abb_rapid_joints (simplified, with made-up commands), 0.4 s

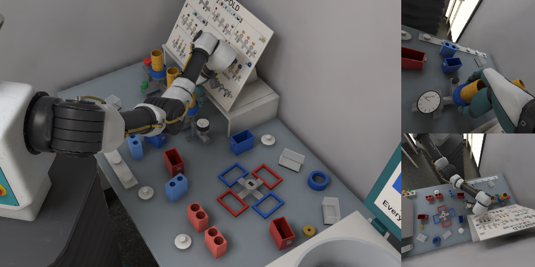R joints 47 18 52 49 -108 -98, 526 -302 109, -1 -1 -100, -11 99 -1, 56, tips 15 10 125, 21 81 126, 4 81 125, -12 78 121, -28 79 109. Torso joints 424. Base. Camera -555 -525 1186, 66 11 -74, 17 -99 0
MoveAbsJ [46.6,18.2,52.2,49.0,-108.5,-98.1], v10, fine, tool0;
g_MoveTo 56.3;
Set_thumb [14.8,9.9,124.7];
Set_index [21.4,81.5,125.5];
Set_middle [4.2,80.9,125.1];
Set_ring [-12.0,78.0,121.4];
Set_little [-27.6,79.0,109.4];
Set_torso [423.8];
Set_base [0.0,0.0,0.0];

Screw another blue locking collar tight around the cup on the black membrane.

MoveAbsJ [27.2,22.9,82.5,51.6,-88.3,-52.2], v400, fine, tool0;
g_MoveTo 38.2;
Set_thumb [15.7,30.8,121.8];
Set_index [20.7,69.5,123.9];
Set_middle [4.1,75.1,124.0];
Set_ring [-12.1,76.6,121.3];
Set_little [-27.6,77.0,109.3];
Set_base [0.0,-0.1,0.0];
